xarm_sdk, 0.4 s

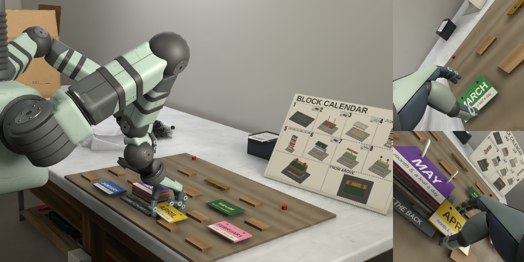R 442 -99 27, 1 7 -100, 100 -5 1, 59, tips 13 2 105, 20 74 105, 6 74 105, -8 34 55. L 601 260 69, 2 0 -100, -100 1 -2, 66, tips 13 0 104, 20 -79 105, 5 -78 105, -8 -34 55. Base. Camera -303 -1130 566, 61 75 -25, 78 -62 4
right.set_servo_cartesian([441.9, -99.3, 26.9, 179.5, -4.2, 87.1])
right.set_gripper_position(622)
right.move_thumb(12.6, 2.4, 105.0)
right.move_index(20.2, 73.7, 105.3)
right.move_middle(5.5, 74.3, 105.4)
right.move_ring(-8.1, 34.0, 55.0)
left.set_servo_cartesian([600.9, 260.1, 69.1, -179.1, 0.0, -90.4])
left.set_gripper_position(698)
left.move_thumb(12.9, 0.2, 104.4)
left.move_index(19.9, -78.6, 105.2)
left.move_middle(5.2, -78.4, 105.2)
left.move_ring(-8.2, -34.1, 55.0)
base.move(0.0, 0.0, 0.0)

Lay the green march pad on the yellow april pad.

right.set_servo_cartesian([442.1, -99.4, 27.2, 179.5, -4.2, 87.0])
right.set_gripper_position(565)
right.move_thumb(12.6, 2.8, 105.0)
right.move_index(20.2, 67.6, 105.3)
right.move_middle(5.5, 68.1, 105.4)
right.move_ring(-8.1, 34.0, 55.1)
left.set_servo_cartesian([601.0, 260.3, 69.1, -179.1, 0.0, -90.4])
left.set_gripper_position(701)
left.move_thumb(12.9, 0.3, 104.4)
left.move_index(19.9, -78.8, 105.1)
left.move_middle(5.1, -79.0, 105.2)
left.move_ring(-8.1, -34.1, 55.1)
base.move(0.0, 0.1, 0.0)
